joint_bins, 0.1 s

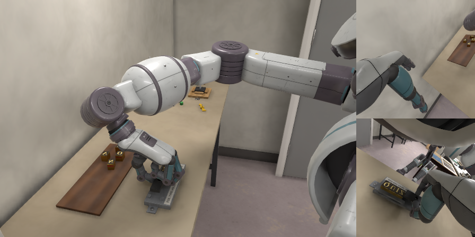R joints 131 -7 -94 79 131 -105 -115, 539 245 38, -3 -2 -100, -91 -40 3, 10, tips 24 36 133, 26 76 135, 9 56 78. L joints 40 77 43 105 82 -102 6, 541 649 266, 0 0 -100, -100 0 0, 119, tips 21 14 152, 30 -130 154, 6 -130 154. Torso joints 283. Camera 152 637 519, 56 -68 -46, -77 -63 -1

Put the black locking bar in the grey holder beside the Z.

128 128 128 128 128 128 128 0 128 128 128 128 128 128 128 128 128 128 128 128 128 128 128 128 255 128 128 128 128 128 128 128 128 128 128
